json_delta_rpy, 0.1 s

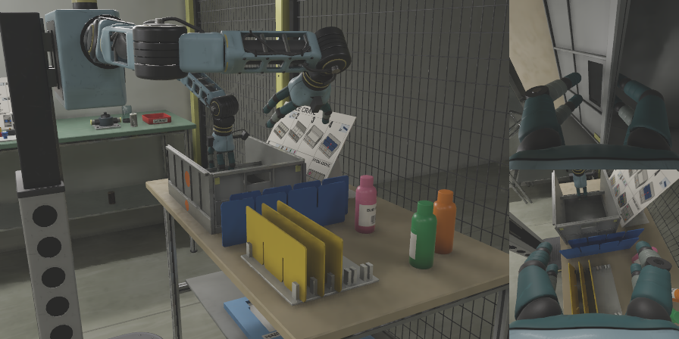R 424 -422 341, 13 75 -64, 98 -17 0, 112, tips 19 -66 131, 19 66 131, -19 66 131, -19 -66 131. L 437 88 88, 1 26 -97, -1 -97 -26, 39, tips 19 30 130, 19 -25 130, -19 -25 130, -19 29 130. Base. Camera -139 -1371 525, 42 87 -27, 90 -44 -2

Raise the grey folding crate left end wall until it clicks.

{"left": {"position": {"x": -0.1, "y": 13.2, "z": 10.7}, "rotation": {"roll": -3.1, "pitch": 0.1, "yaw": 0.0}, "grip": 0.23, "thumb": {"thumb_x": 0.0, "thumb_y": -2.7, "thumb_z": -0.4}, "index": {"index_x": 0.0, "index_y": 1.8, "index_z": 0.2}, "middle": {"middle_x": 0.0, "middle_y": 1.8, "middle_z": 0.2}, "ring": {"ring_x": 0.0, "ring_y": -1.4, "ring_z": 0.4}}}
